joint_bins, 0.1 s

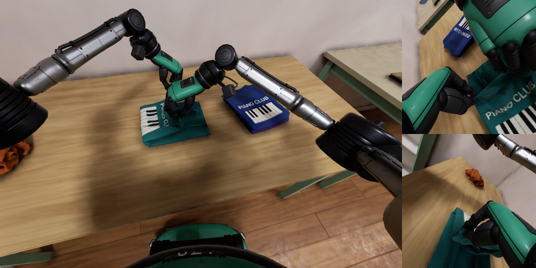R joints 66 27 -58 90 98 -69 -49, 476 44 106, -4 23 -97, -13 96 23, 0, tips 13 41 124, 22 51 126, 6 54 126, -13 47 122, -28 49 109. L joints 87 23 -73 59 96 -77 -49, 612 71 107, -2 15 -99, -14 98 15, 0, tips 16 -38 124, 22 -52 126, 2 -48 125, -12 -47 122, -28 -49 109. Torso joints 222. Base. Camera 144 -5 462, 59 -5 -81, -7 -100 1

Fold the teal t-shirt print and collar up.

124 131 130 127 130 128 123 0 128 128 128 128 128 128 128 128 128 128 128 128 128 128 128 129 121 126 120 126 127 128 0 128 128 128 128 128 128 128 128 128 128 128 128 128 128 128 128 128 128 128
